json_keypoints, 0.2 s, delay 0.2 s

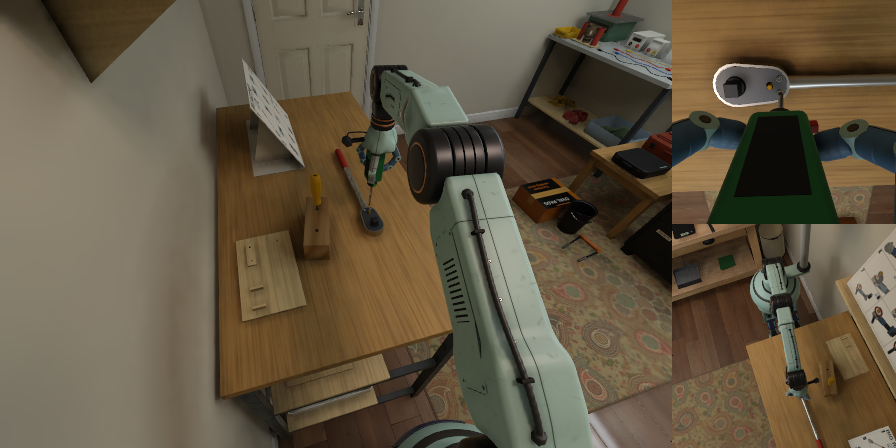R 668 -99 170, 1 2 -100, 85 -53 0, 39, tips 0 -35 137, 22 15 132, -17 11 130. Base. Head -16 48. Camera 47 189 702, 64 -18 -74, -27 -96 0
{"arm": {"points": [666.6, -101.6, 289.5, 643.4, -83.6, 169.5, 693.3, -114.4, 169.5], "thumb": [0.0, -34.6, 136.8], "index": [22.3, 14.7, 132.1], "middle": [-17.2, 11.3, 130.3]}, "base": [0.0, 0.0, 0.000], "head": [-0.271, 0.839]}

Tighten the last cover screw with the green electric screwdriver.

{"arm": {"points": [666.5, -102.4, 283.1, 648.2, -89.7, 163.2, 685.5, -112.7, 163.1], "thumb": [0.0, -8.6, 121.6], "index": [-1.8, -5.2, 109.1], "middle": [3.1, -1.4, 112.3]}}
